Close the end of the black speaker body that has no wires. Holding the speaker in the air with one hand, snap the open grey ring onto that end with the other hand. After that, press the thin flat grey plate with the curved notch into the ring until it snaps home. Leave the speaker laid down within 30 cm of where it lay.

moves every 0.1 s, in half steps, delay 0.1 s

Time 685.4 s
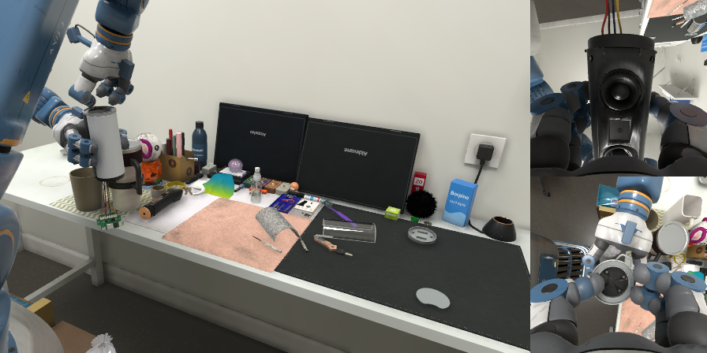C521 R421536436462590522534492594030t500472607i515525608m485525608e454473349 L422560436582524448554500584051t500539615i519465617m488465617e344496416

R500492500t500489503i500512503m500512503
R503486498500502500500 Li500523491
R508480494500504500500
R520480490500510500500
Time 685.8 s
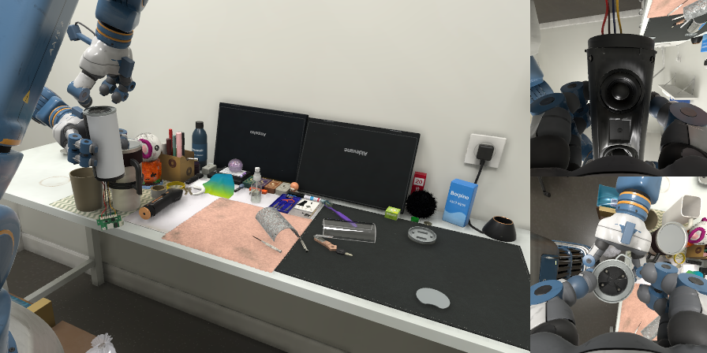C521 R421534436462590522534492594049t500463610i515535611m485535611e454473349 L422560436582524448554500584051t500539615i519465617m488465617e344496416

R533484487500518500500
R551492481500526500500
R566500475500532500500
R578506473500532500500
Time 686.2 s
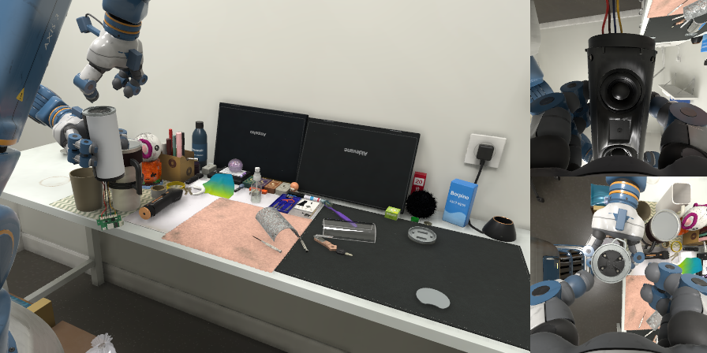C521 R429531433465590527546492588055t500461610i515538612m485538612e456470343 L422560436582524448554500584051t500539615i519465617m489465617e344496416

R586510475500532500500 Li500523490m500524490
R593516474500532500500
R596520475500530500500
R595522476500528500500
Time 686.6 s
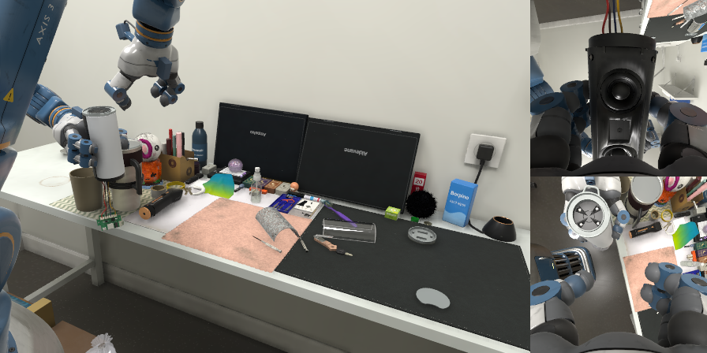C521 R445533429472590534565492576055t500461610i515538612m485538612e460468333 L422560436582524448554500584051t500539615i520466617m489465617e344496416

R596524477499526498500
R596526477499526498500
R594526479500524500500
R594528479500522500500
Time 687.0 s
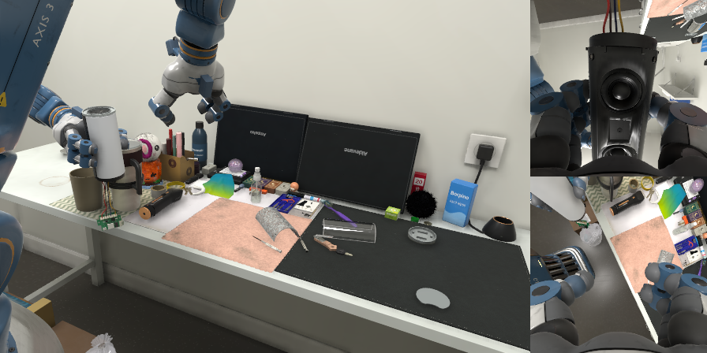C521 R467538423480590538579492560055t500461610i515538612m485538612e464469329 L422560436582524448554500584051t500539615i521466617m490464617e344496416

R594530481502524499500
R594530481500524500500
R594532479500522500500
R593532480500522500500
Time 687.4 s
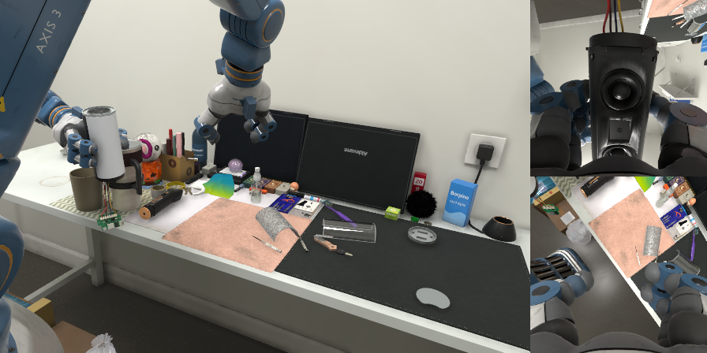C521 R491546419488590542590492543055t500461610i515538612m485538612e468471329 L422560436582524448554500584051t500539615i521466616m490464617e344496416

R594534481499522498500
R594534481500522497500
R594536481502522499500
R592536483500522500500
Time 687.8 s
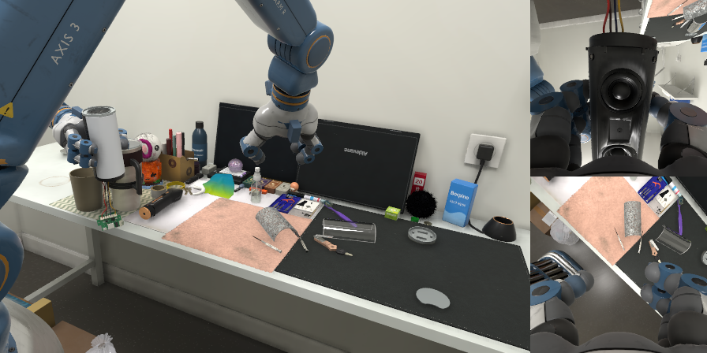C521 R512554414496590543596492527055t500461610i515538612m485538612e474474332 L422560436582524448554500584051t500539615i521466616m490464617e344496416

R592536483500522500500
R589538482500522500500
R589538482500524500500
R589540482502524499500
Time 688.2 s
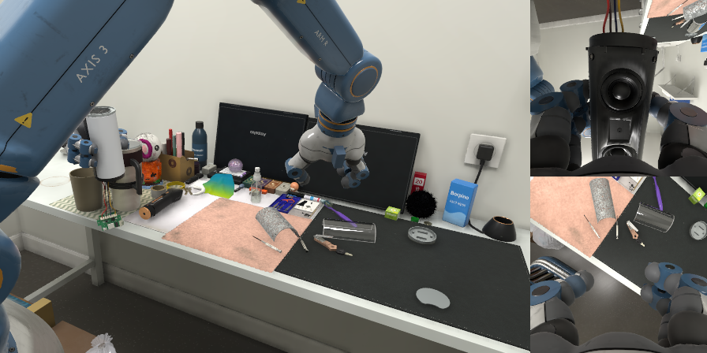C521 R532562411502590543599492510055t500461610i515538612m485538612e481481337 L422560436582524448554500584051t500539615i521466616m490464617e344496416

R589542482502524499500
R588542483500526500500
R585544483500526500500
R578546483500528497500 Li499522491m500524490
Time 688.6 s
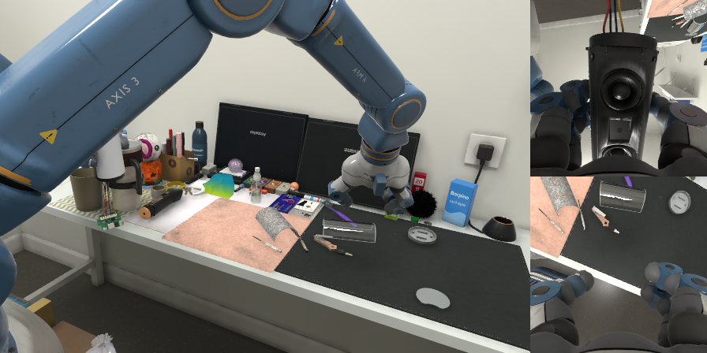C521 R553572407510590542599493491055t500461610i515538612m485538612e490491343 L422560436582524448554500584051t500539615i521466616m490464617e343496416

R572546483500530497500
R563546484500530500500
R557550482500532500500
R552550483502536499500
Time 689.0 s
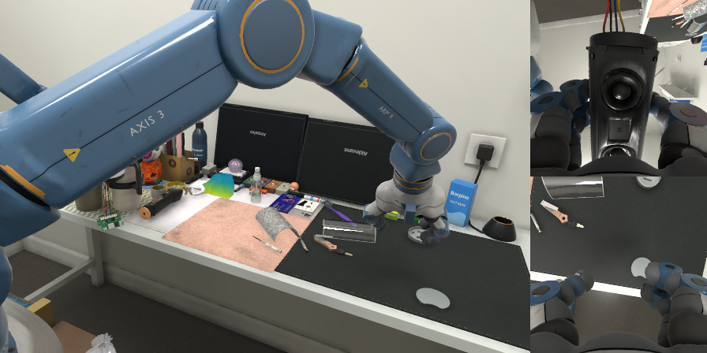C521 R567581404519590539596492472055t500461610i515538612m485538612e496503347 L422560436582524448554500584051t500539615i521466616m491464617e344496416

R551548481502536499500
R545544483500532500500
R538540487500528500500
R527528489500520497500
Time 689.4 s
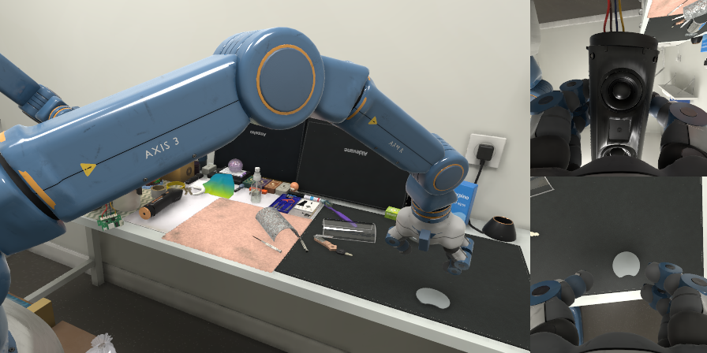C521 R580593400529590533584493446055t500461610i515538612m485538612e500514352 L422560436582524448554500584051t500538615i521466616m491464617e344496416

R517516492500512497500
R509506496500506500500
hold
hold
